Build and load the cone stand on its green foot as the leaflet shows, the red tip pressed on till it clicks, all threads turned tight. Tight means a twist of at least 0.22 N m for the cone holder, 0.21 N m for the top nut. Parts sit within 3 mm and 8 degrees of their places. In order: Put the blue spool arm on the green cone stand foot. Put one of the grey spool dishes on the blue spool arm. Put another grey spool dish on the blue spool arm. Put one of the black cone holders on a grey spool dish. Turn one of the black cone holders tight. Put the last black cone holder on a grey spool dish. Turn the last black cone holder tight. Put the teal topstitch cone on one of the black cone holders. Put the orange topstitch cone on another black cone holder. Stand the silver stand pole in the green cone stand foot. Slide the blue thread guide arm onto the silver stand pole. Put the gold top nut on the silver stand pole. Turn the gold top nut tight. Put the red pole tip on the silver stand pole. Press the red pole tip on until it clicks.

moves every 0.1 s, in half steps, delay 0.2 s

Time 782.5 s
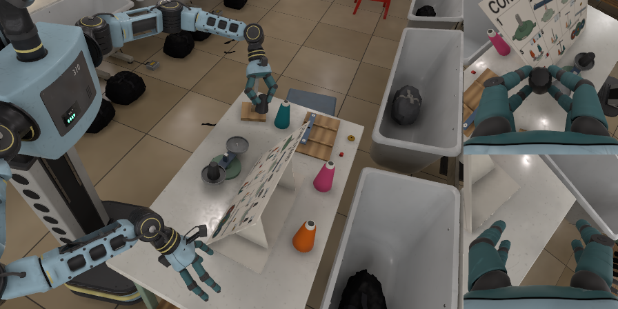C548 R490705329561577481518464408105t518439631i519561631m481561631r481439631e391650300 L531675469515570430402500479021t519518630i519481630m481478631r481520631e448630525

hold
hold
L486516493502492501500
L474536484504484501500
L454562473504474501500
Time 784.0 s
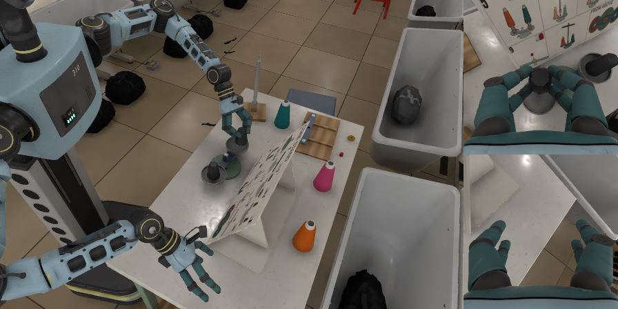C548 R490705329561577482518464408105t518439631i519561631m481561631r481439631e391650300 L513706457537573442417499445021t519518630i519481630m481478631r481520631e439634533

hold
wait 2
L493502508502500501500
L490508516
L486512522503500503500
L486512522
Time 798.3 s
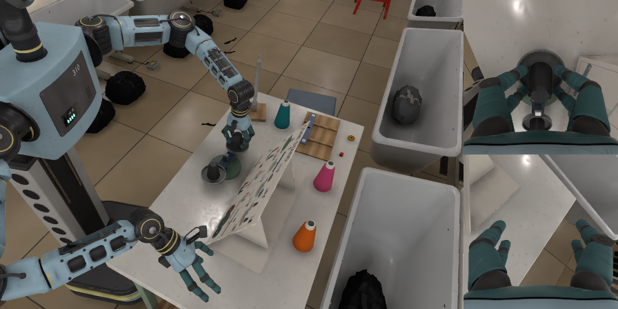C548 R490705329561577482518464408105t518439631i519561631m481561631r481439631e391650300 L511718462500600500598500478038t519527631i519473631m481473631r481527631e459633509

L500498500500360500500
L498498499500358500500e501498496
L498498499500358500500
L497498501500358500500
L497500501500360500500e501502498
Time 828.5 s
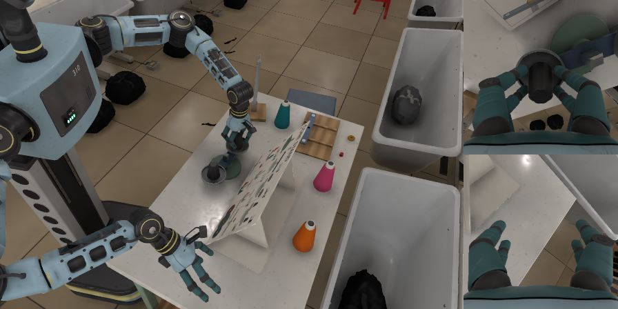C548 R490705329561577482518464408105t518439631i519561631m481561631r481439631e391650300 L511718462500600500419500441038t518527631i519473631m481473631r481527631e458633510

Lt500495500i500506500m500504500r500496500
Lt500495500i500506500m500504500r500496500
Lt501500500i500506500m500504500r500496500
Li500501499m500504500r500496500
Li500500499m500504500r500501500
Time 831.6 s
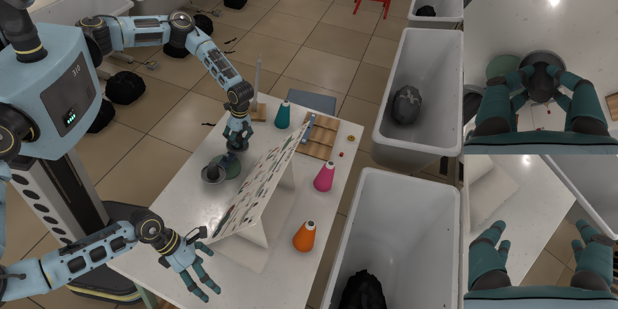C548 R490705329561577482518464408105t518439631i519561631m481561631r481439631e391650300 L511718462500600500590500544016t521515630i519483631m481486630r481518631e458634510

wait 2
Lt498497499i500514495m500507497r500488496
Lt499499500i500505499m500502499r500496499
Lt500501500i500499500m500499500r500501500
Lt500503500i500497500m500497500r500503500
Lt499505500i500496500m500495500r500505500
L499498504t499519500i500484499m500479500r500516500
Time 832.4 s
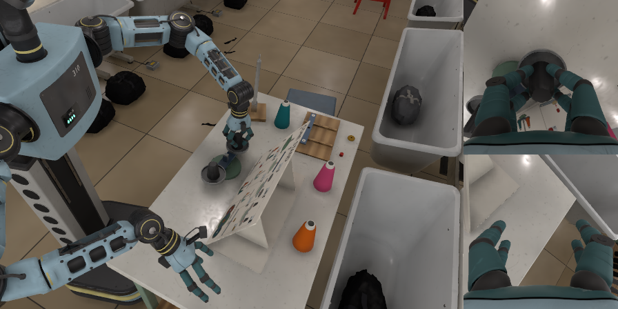C548 R490705329561577482518464408105t518439631i519561631m481561631r481439631e391650300 L511718462500600500593500537020t522516630i519480631m481485630r481520631e458634510

Lt499529500i500475499m500469500r500520500
Lt498521500i500479499r500516500
Lt498508500i500491500m500489500
Lt498499500m500499500
Lt499498501
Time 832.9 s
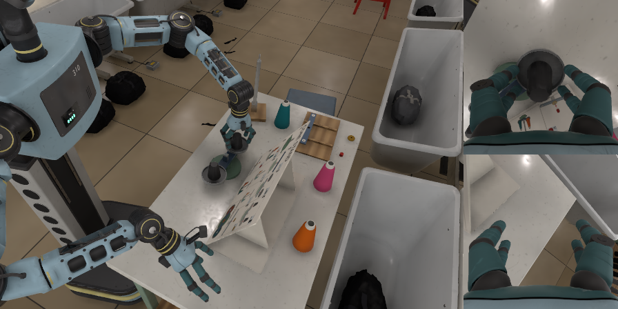C548 R490705329561577482518464408105t518439631i519561631m481561631r481439631e391650300 L511718462500600500593500536070t519543630i519457631m481456630r481540631e458634510

Li500501500
L497494501
L497474501
L497448501e500472506
L498420499501498498500m500501500
L500404500501492498500
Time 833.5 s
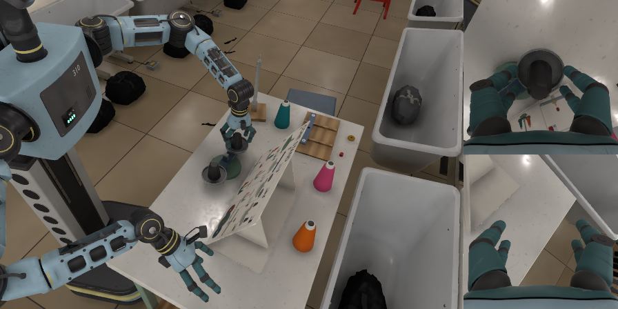C548 R490705329561577482518464408105t518439631i519561631m481561631r481439631e391650300 L511713462500600500593500536067t518541631i519459631m481458631r481541631e458632511

L502416501500480494500
L504438501500468489500
L508462503500460483500
L512474502498456480500
L514480503497456478500
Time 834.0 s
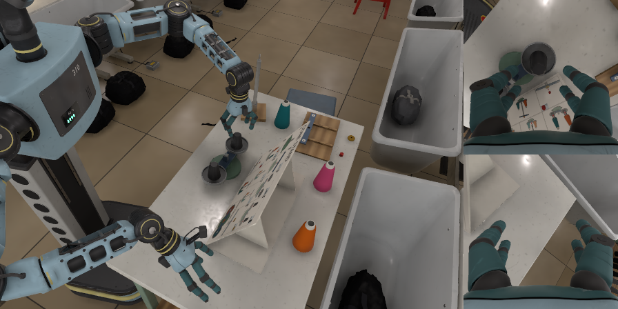C548 R490705329561577482518464408105t518439631i519561631m481561631r481439631e391650300 L512700462506600500586495550066t518541631i519459631m481459631r481541631e456625515

L516484503494458476500
L516490503492460476500
L517492506492460476500e492496512
L517496506490460475500e492496512
L519496507490460475500
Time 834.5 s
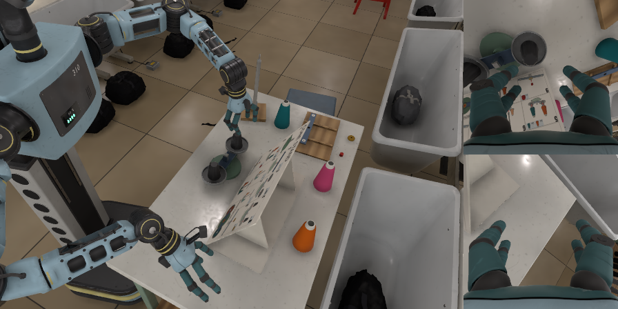C548 R490705329561577482518464408105t518439631i519561631m481561631r481439631e391650300 L517697463524597501563484576066t518541631i519459631m481459631r481541631e454624518

L519496507487460476500
L518498509487460476500
L518498509485460478500
L518500509483460477500
L518500510481460481500
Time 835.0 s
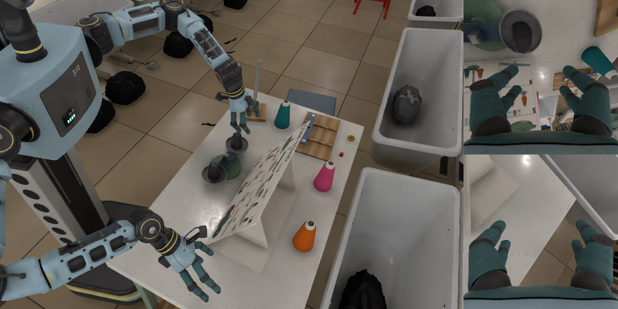C548 R490705329561577482518464408105t518439631i519561631m481561631r481439631e391650300 L521696464538592502538483591066t518541631i519459631m481459631r481541631e452625520

L518500510480460480500
L518500510479460482500
L518500510479460482500
L517500512476460485500
L517500512476460485500
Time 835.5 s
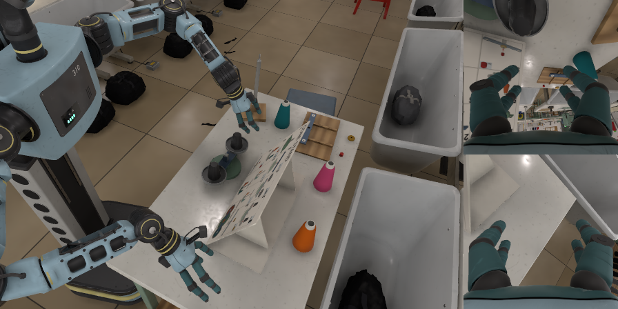C548 R490705329561577482518464408105t518439631i519561631m481561631r481439631e391650300 L525696466550586502508494600066t518541631i519459631m481459631r481541631e451627522

L514500514475462487500
L514500514475462487500e497508503
L514500514474462489500e497506503
L514500514472462490500e497506503
L512500513472462490500
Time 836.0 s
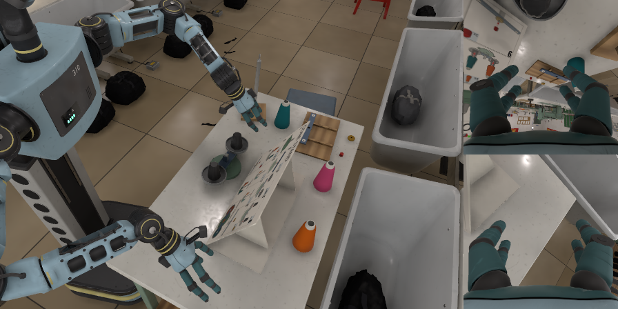C548 R490705329561577482518464408105t518439631i519561631m481561631r481439631e391650300 L529696469558582502479512597066t518541631i519459631m481459631r481541631e450629524

L512498515471462492500
L511500517471462492500
L512498515471462492500
L512500515470462494500
L512500515470462494500
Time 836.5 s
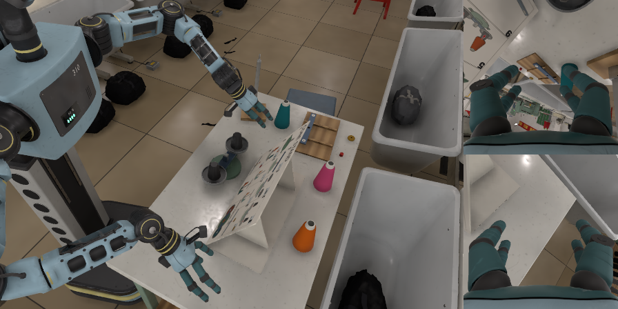C548 R490705329561577482518464408105t518439631i519561631m481561631r481439631e391650300 L533697472562578502453535581066t518541631i519459631m481459631r481541631e448631525

L511498517470462494500
L509498516470462494500
L509498516468464495500
L509498516468464495500
L509498516470464496500
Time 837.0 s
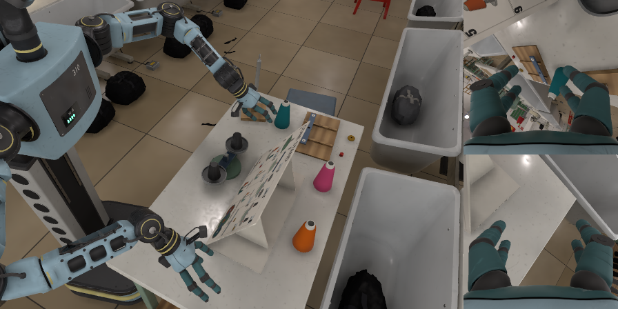C548 R490705329561577482518464408105t518439631i519561631m481561631r481439631e391650300 L535697475564577502436553555066t518541631i519459631m481459631r481541631e447634526

L509498516470464496500
L508498518470462496500
L508498518470462496500e500502500
L507498517470462496500
L507498517467464497500
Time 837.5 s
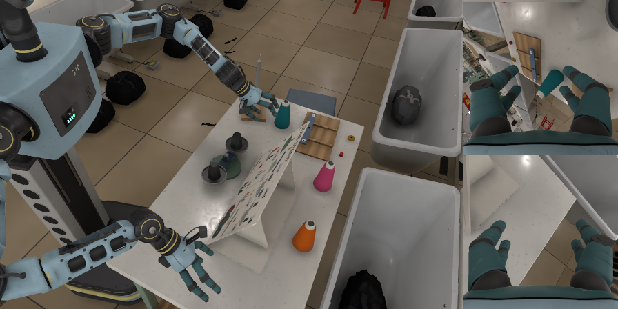C548 R490705329561577482518464408105t518439631i519561631m481561631r481439631e391650300 L538696479566575503426563523066t518541631i519459631m481459631r481541631e446635527

L506496519467464497500
L506496519469464497500
L506496519469464497500
L504496518469464497500
L503498520469464497500
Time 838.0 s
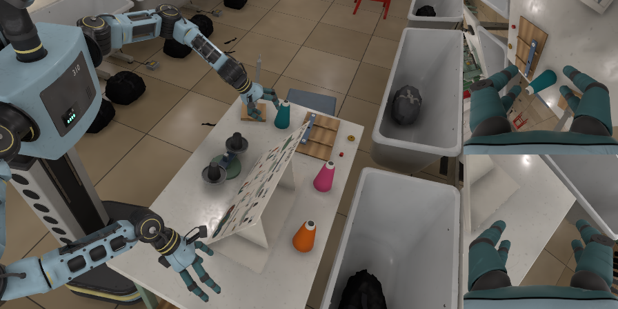C548 R490705329561577482518464408105t518439631i519561631m481561631r481439631e391650300 L539696482566575503425566492066t518541631i519459631m481459631r481541631e445636527

L503496520469462497500
L502496520469462497500
L501496522469462497500
L501494522470464496500
L500494523470464496500
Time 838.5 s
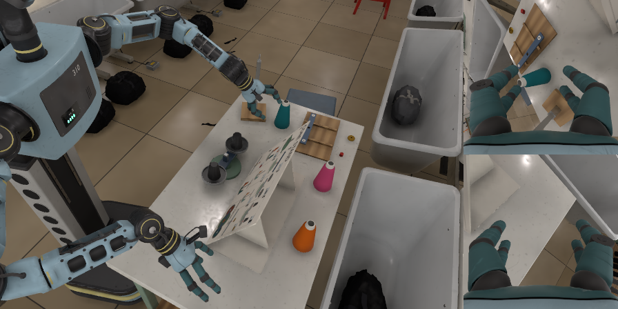C548 R490705329561577482518464408105t518439631i519561631m481561631r481439631e391650300 L540695487566575504435560454066t518541631i519459631m481459631r481541631e444637529

L498494523470464496500
L498494525469462497500
L496494524469462497500e494496506
L497494527469462497500
L495494526470462496500
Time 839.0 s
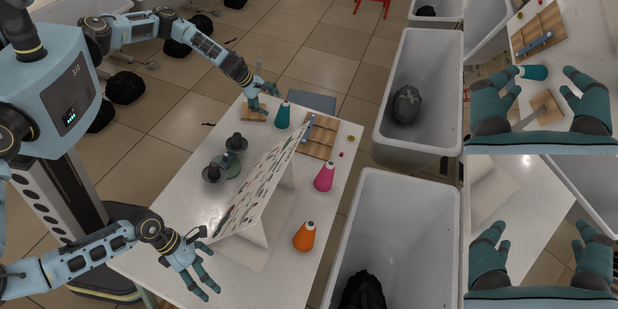C548 R490705329561577482518464408105t518439631i519561631m481561631r481439631e391650300 L540695492566575505452548426066t518541631i519459631m481459631r481541631e441638530

L495494526470462496500
L495494526472462496500
L494496528472462494500
L495498526470462494500
L495500526470462494500
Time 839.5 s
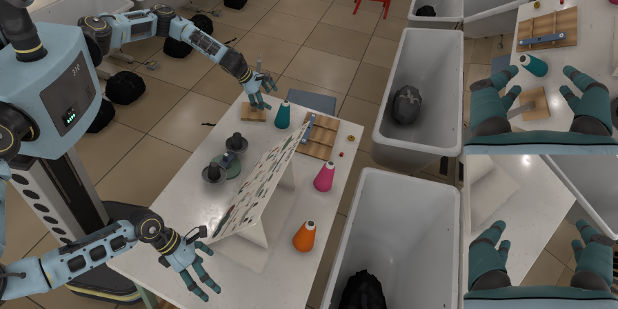C548 R490705329561577482518464408105t518439631i519561631m481561631r481439631e391650300 L540694498567574508477531408066t518541631i519459631m481459631r481541631e439637532

L498500525470462494500
L500504523471464492500
L506510519470464489500
L509514516472466490500
L509512510479476493500
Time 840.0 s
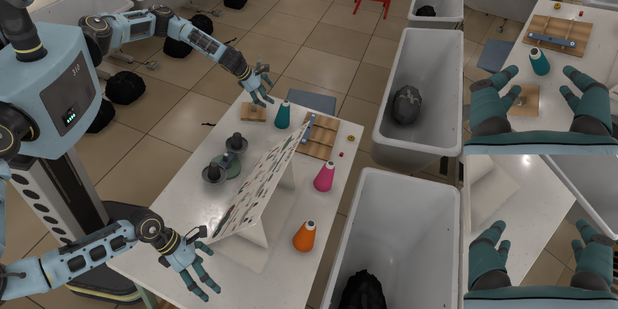C548 R490705329561577482518464408105t518439631i519561631m481561631r481439631e391650300 L540694502568572510501512401066t518541631i519459631m481459631r481541631e437638534

hold
hold
hold
hold
L509510503496496499500
L520522505494494498500
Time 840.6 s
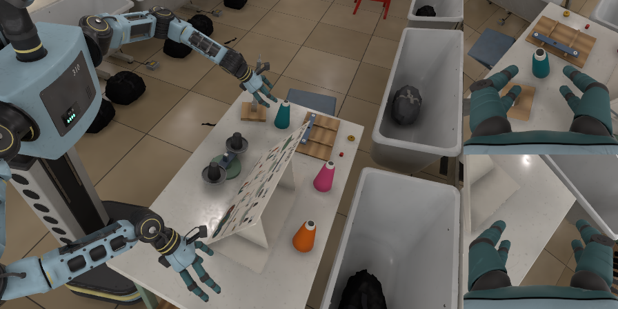C548 R490705329561577482518464408105t518439631i519561631m481561631r481439631e391650300 L542696503569571511512503401066t518541631i519459631m481459631r481541631e437640533

L520522503
hold
hold
hold
hold
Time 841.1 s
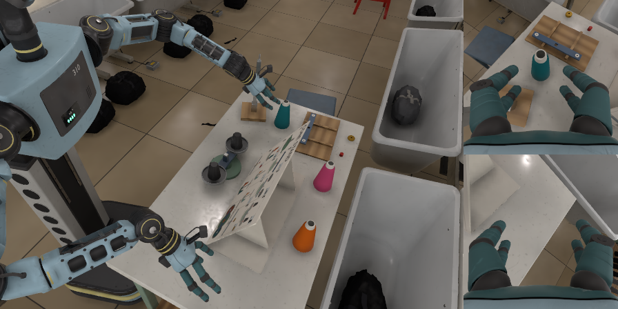C548 R490705329561577482518464408105t518439631i519561631m481561631r481439631e391650300 L545699504570571511515500401066t518541631i519459631m481459631r481541631e439642531

L508508503
L520520505
L532532505e529510472
L538538507
L542540507
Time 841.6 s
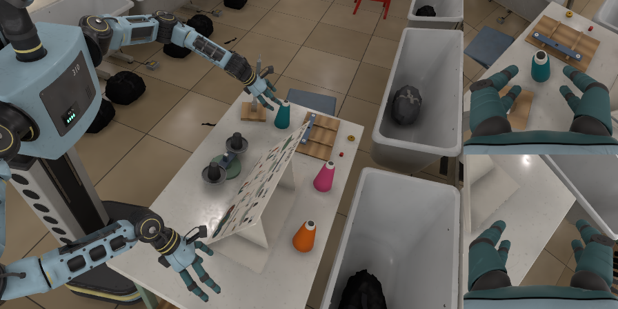C548 R490705329561577482518464408105t518439631i519561631m481561631r481439631e391650300 L547702504569571510515500401066t518541631i519459631m481459631r481541631e442643529

L544542507
L540542506501498498500
L538538507
L528528506
L520520503
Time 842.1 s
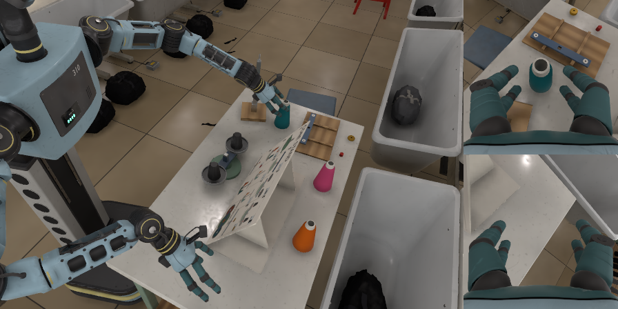C548 R490705329561577482518464408105t518439631i519561631m481561631r481439631e391650300 L557711506569571511515500401066t518541631i519459631m481459631r481541631e448647520

hold
hold
hold
hold
Lt500495500i500505500m500506500r500495500
hold
